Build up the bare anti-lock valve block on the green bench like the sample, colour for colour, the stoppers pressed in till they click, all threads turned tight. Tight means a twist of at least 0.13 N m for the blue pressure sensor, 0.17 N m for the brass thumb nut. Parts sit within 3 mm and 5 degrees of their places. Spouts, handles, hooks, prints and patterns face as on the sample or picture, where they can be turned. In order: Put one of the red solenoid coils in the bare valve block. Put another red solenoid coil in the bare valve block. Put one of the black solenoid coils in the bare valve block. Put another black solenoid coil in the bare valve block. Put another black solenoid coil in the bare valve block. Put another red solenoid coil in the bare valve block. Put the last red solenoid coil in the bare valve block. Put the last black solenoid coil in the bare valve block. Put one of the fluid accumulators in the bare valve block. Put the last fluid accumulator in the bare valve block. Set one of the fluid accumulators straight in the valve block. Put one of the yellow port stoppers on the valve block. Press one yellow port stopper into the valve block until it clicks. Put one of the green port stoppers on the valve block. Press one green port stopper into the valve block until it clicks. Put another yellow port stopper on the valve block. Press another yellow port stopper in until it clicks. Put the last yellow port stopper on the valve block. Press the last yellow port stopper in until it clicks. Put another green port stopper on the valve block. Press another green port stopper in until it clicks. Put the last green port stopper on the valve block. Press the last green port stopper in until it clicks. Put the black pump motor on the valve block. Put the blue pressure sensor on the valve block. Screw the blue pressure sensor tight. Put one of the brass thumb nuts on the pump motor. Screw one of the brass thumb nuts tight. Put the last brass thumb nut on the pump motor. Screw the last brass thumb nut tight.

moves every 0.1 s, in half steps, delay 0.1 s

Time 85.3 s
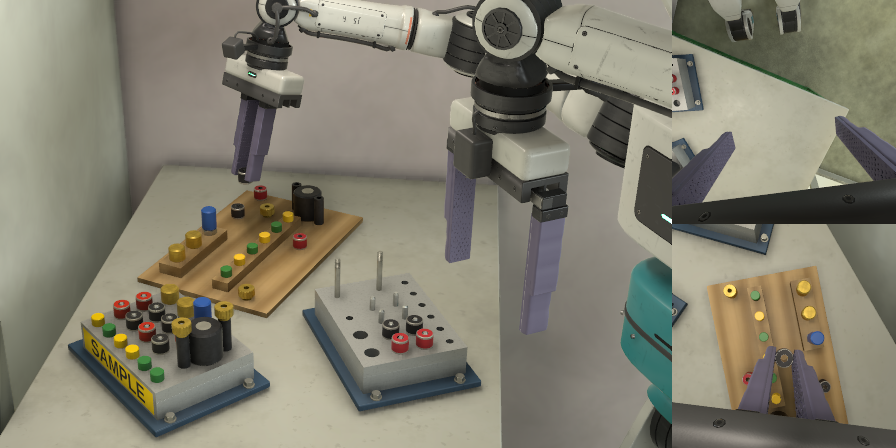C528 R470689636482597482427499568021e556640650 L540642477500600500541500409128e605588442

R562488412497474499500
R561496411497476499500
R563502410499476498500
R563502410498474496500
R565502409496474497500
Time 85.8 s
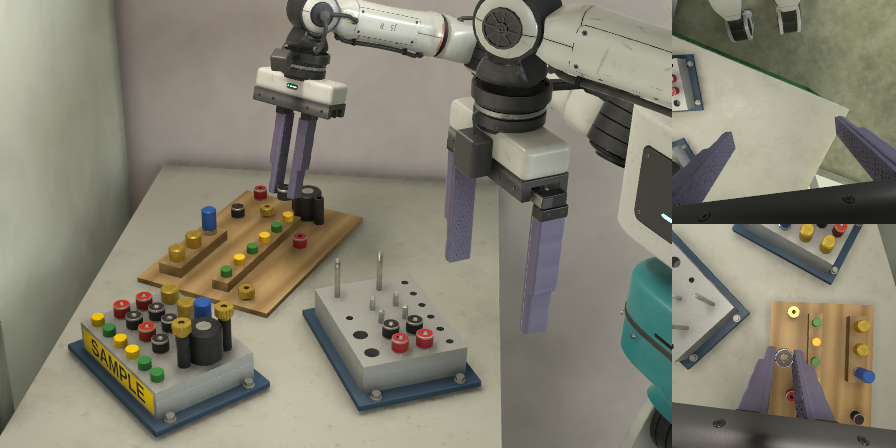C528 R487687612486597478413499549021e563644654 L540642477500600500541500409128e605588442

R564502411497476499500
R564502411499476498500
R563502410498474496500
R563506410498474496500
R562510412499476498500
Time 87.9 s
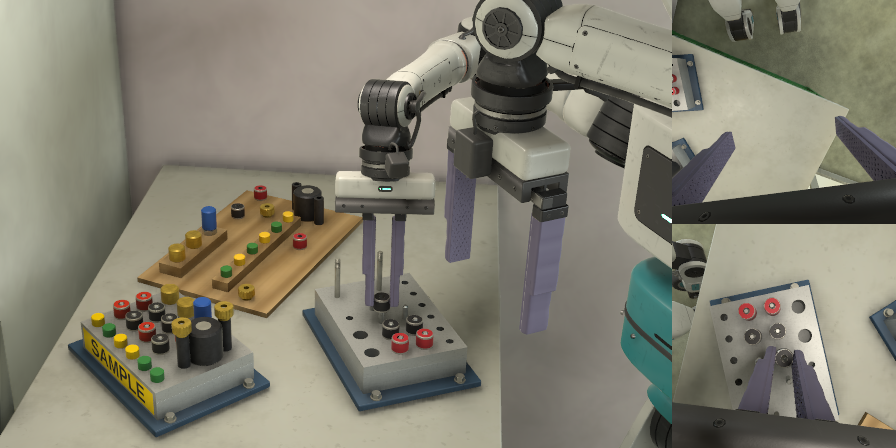C528 R518704569499597474400500503021e558642651 L540642477500600500541500409128e605588442

R500510500
R500510500
R500510500
R500510500
R500510500
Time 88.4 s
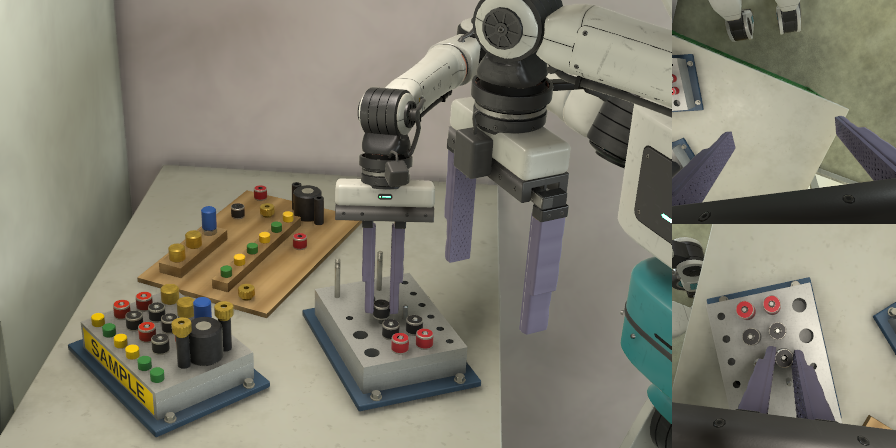C528 R518707569499597474400500503021e558642651 L540642477500600500541500409128e605588442

R500510500
R500508500
R500508500
R500508500
hold
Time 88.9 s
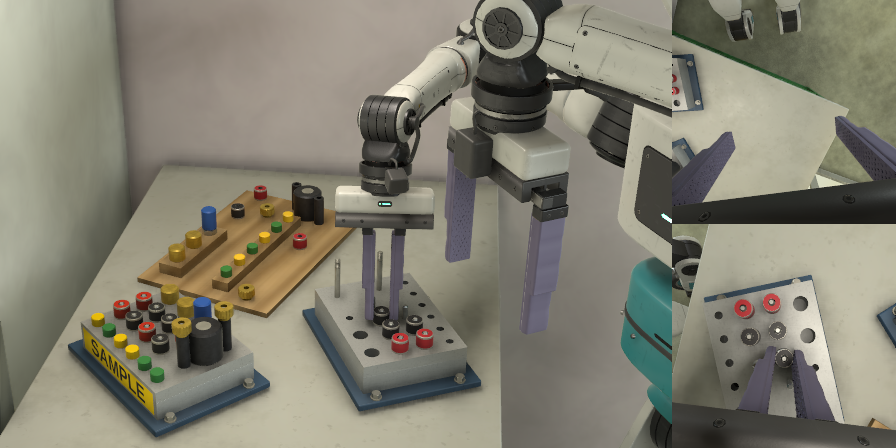C528 R518709569499597474400500503021e558642651 L540642477500600500541500409128e605588442

hold
R500502500500500500510
R500500500500500500507
hold
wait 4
R500480500
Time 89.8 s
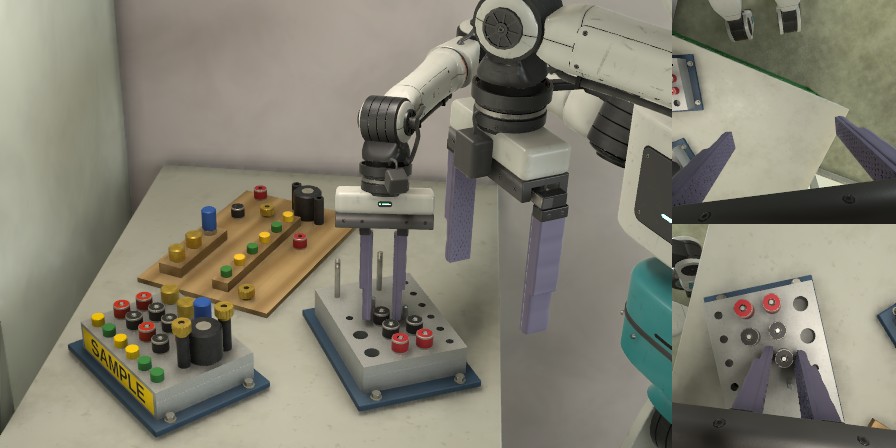C528 R518709569499597474400500503028e558642651 L540642477500600500541500409128e605588442

R500460500
R499438498
R498424501
R498434508500502500500
R493456520502504499500
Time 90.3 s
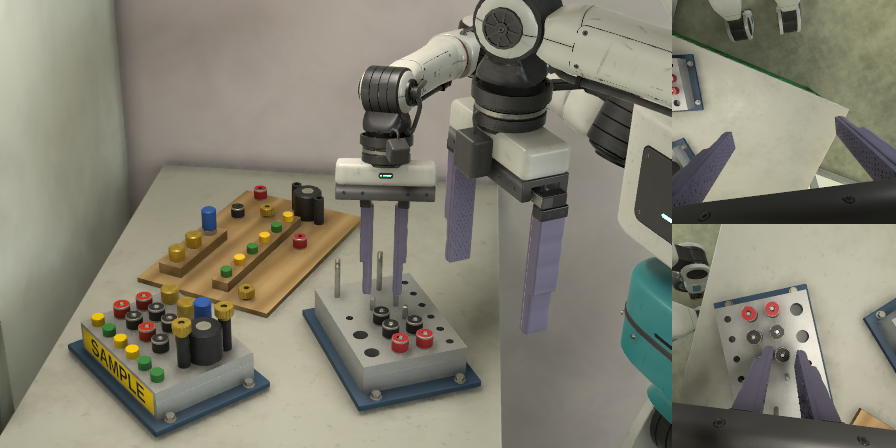C528 R518695569499597474400499503028e557641650 L540642477500600500541500409128e605588442

R479474550506508499500
R466486580508512498500
R459500597508514498500
R458512604511516499500
R458518604511516499500
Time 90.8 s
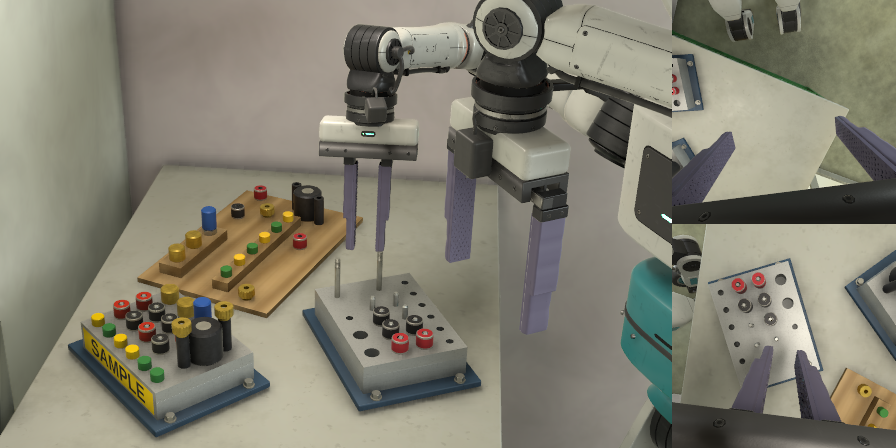C528 R510690588498598479401500513028e563644654 L540642477500600500541500409128e605588442

R458520604511516499500
R458520604511516499500
R458520604512514498500
R457522602512514498500
R457528602511516499500
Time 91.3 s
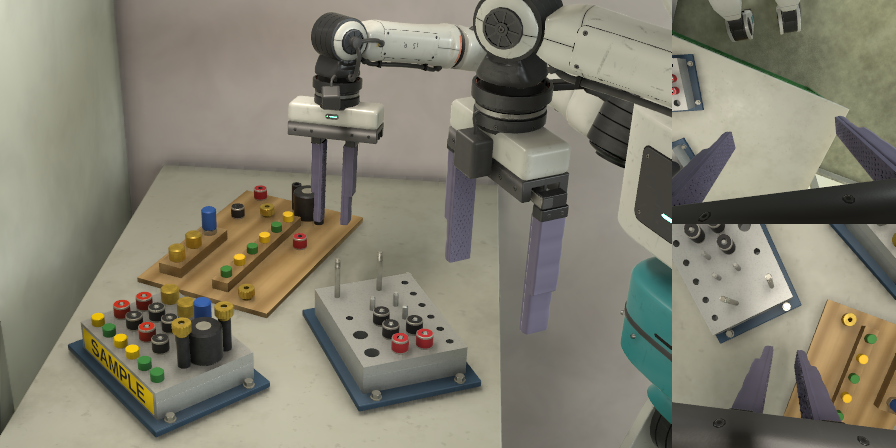C528 R499695616498599489404501527028e566646655 L540642477500600500541500409128e605588442

R460536599511516499500
R463546592511514499500
R469556573511514499500
R477562551510512497500
R487556527506508499500
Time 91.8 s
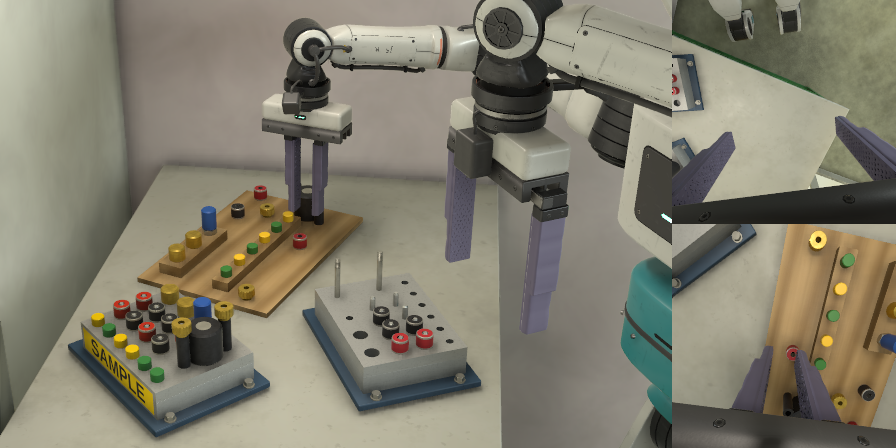C528 R490707640500600497409501541028e563645654 L540642477500600500541500409128e605588442

R494542510504504500500
R499522503503502501500
hold
hold
hold
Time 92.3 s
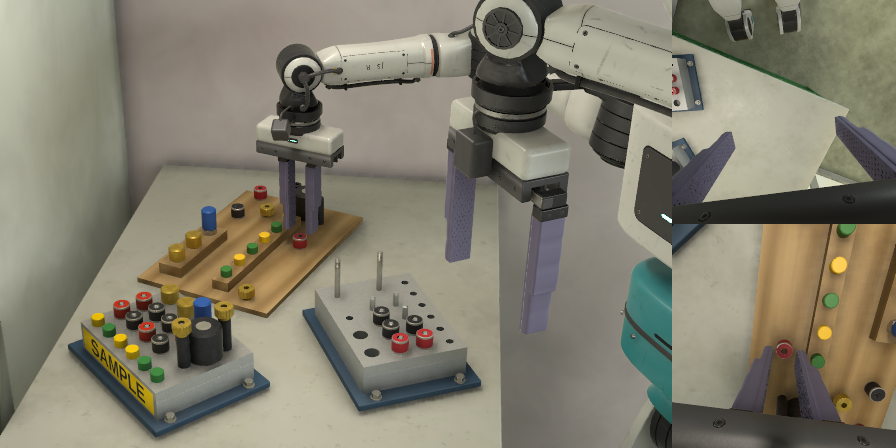C528 R489715642500600500410500543028e563645654 L540642477500600500541500409128e605588442

R499506498
R498514496
R499520498
R499520498
R500518500
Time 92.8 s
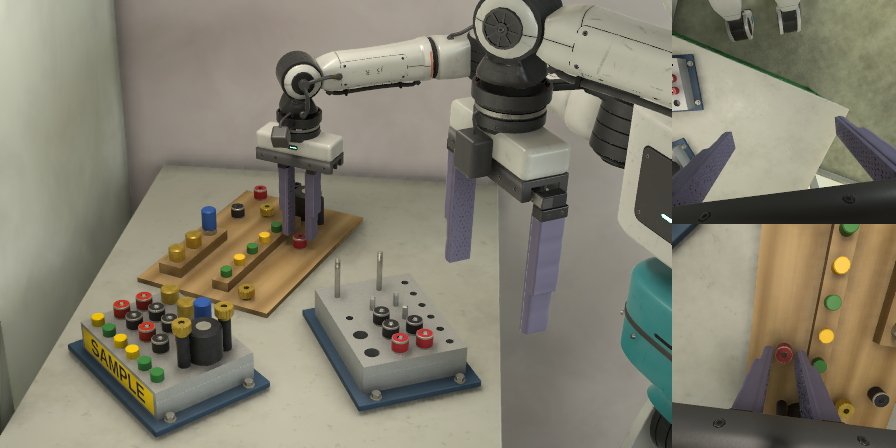C528 R488719641500600500410500543028e562645653 L540642477500600500541500409128e605588442

R500516500
R500510500
R500504500
hold
R500500500500500500483
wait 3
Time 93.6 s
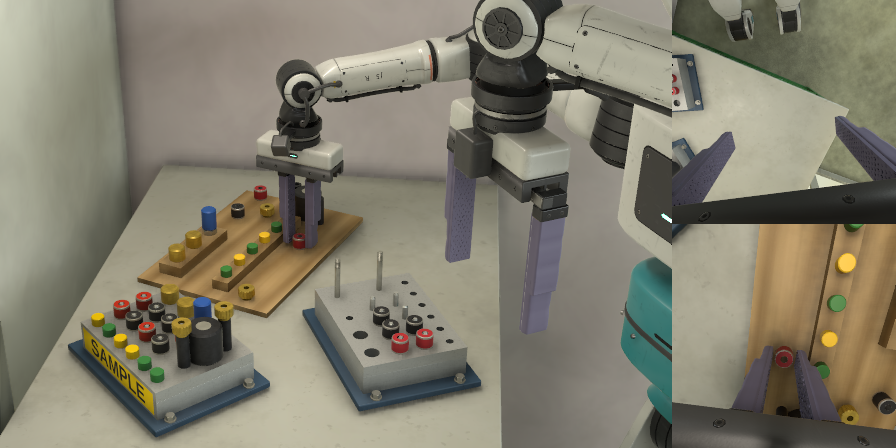C528 R488721642500600500410500543028e562645653 L540642477500600500541500409128e605588442

hold
hold
hold
hold
R500482500
R499462498
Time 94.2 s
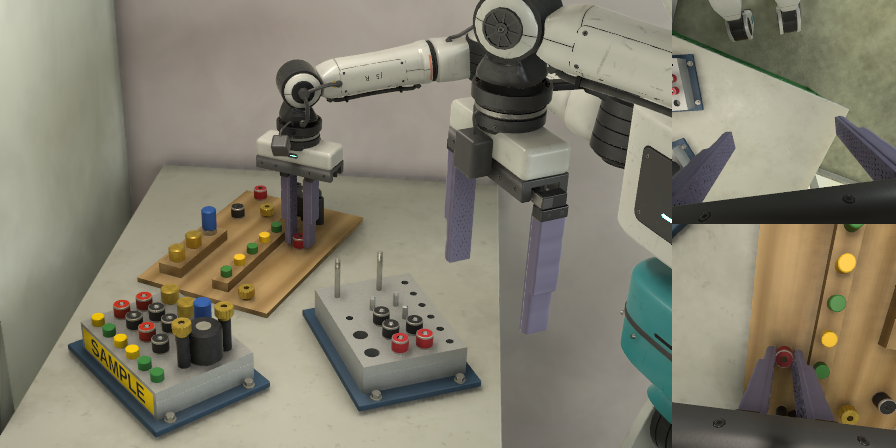C528 R488719641500600500410500543021e562645653 L540642477500600500541500409128e605588442

R504440495
R506424490
R511412478
R520408465
R531418447
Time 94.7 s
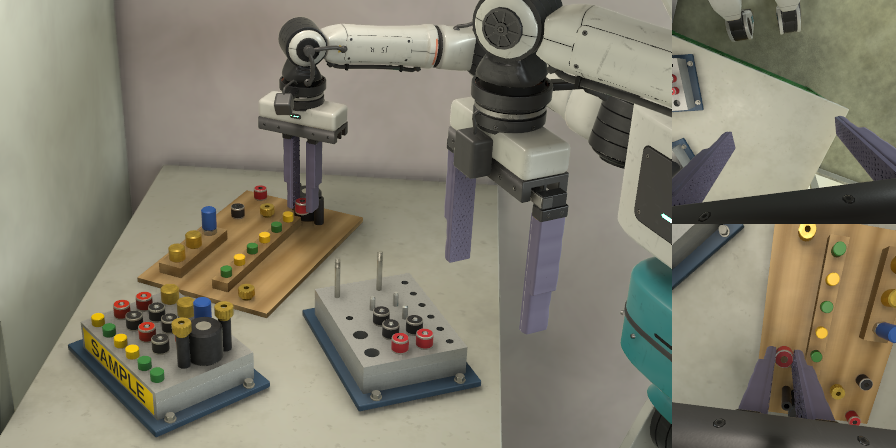C528 R491699637500600500410500543021e563644654 L540642477500600500541500409128e605588442

R540434431
R544458417
R548476408
R551490405
R553498404
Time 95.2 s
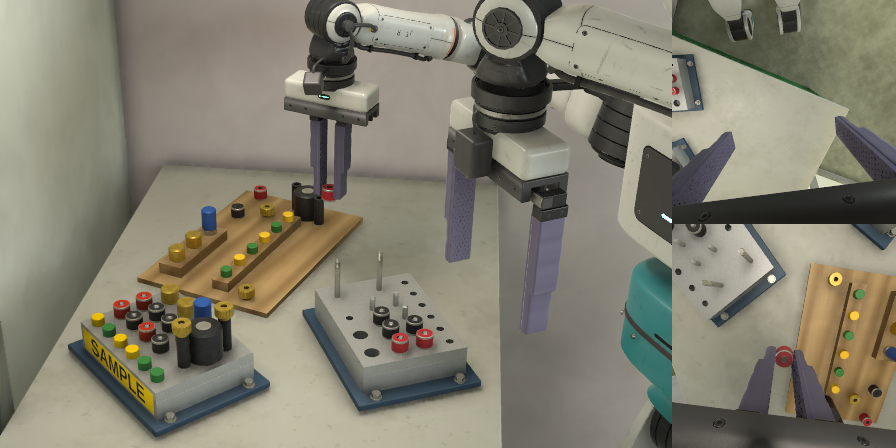C528 R503688615499600501410499543021e563643654 L540642477500600500541500409128e605588442

R553502404
R553504404
R553506404
R550508403e468484479
R551518405e464480476
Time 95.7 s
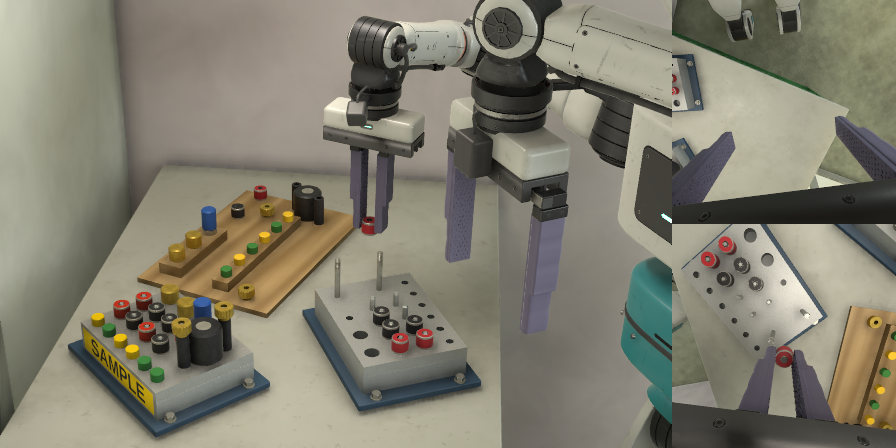C528 R517688589499600501410499543021e556641650 L540642477500600500541500409128e605588442

R548528411
R539542429
R527554449
R514550472
R505538488
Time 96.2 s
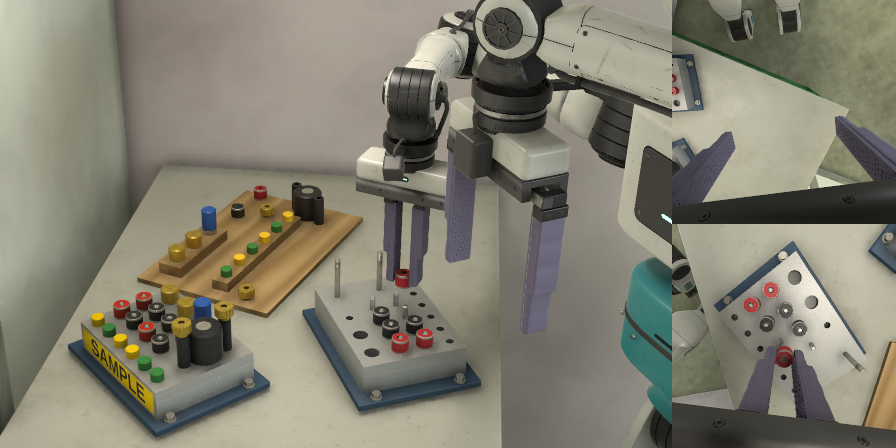C528 R526699573500600500410500543021e548639644 L540642477500600500541500409128e605588442

R501520497
R500506500
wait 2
R500500500
R500504500
R503510501
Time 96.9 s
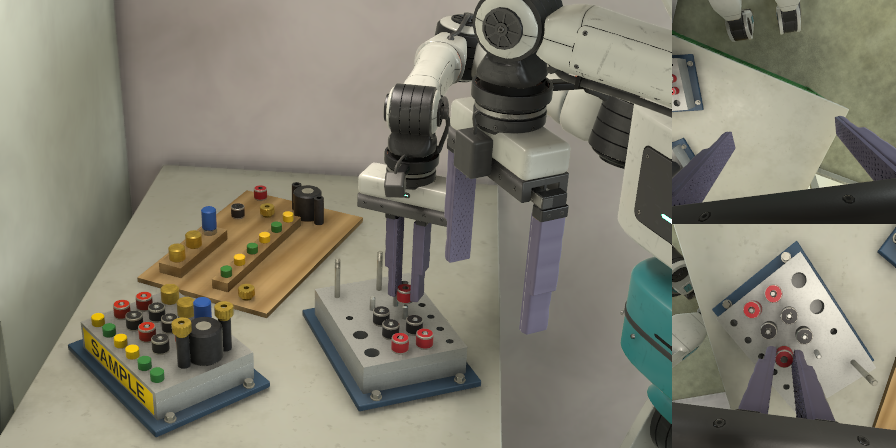C528 R526702572500600500410500543021e548640644 L540642477500600500541500409128e605588442

R503510501
R500510500
R497510499
R500510500
R500510500
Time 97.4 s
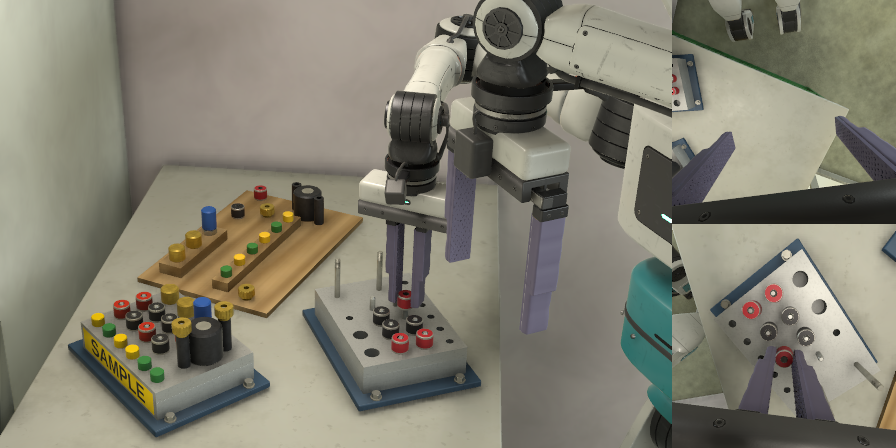C528 R526705572500600500410500543021e549640644 L540642477500600500541500409128e605588442

R500510500
R500510500
R500510500
R500510500
R500510500
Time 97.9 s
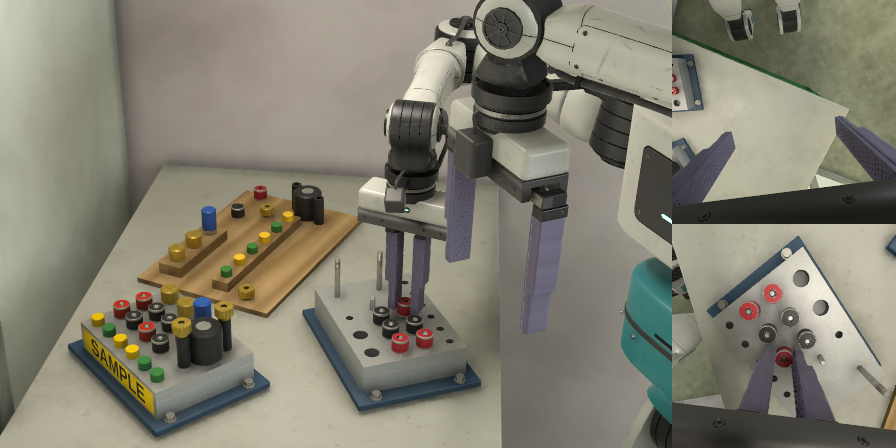C528 R526708572500600500410500543021e549641644 L540642477500600500541500409128e605588442

R500508500
R500508500
hold
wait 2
R500502500500500500510
R500500500500500500505
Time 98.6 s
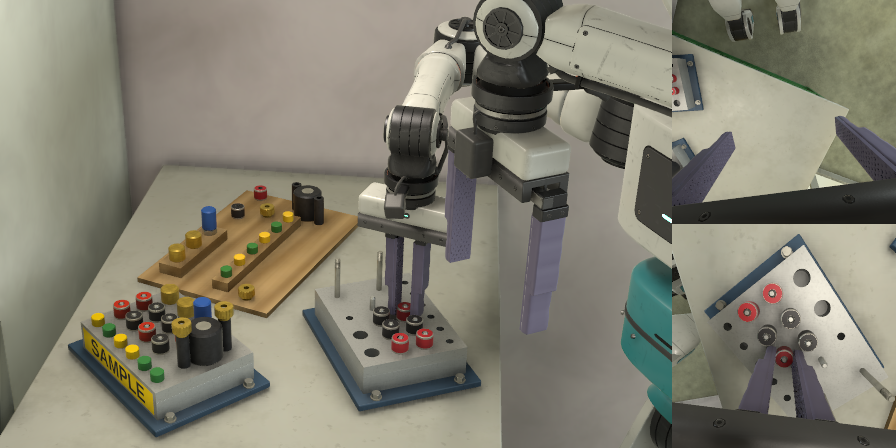C528 R526709572500600500410500543021e548641644 L540642477500600500541500409128e605588442

hold
hold
hold
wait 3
R500482500
R500462500
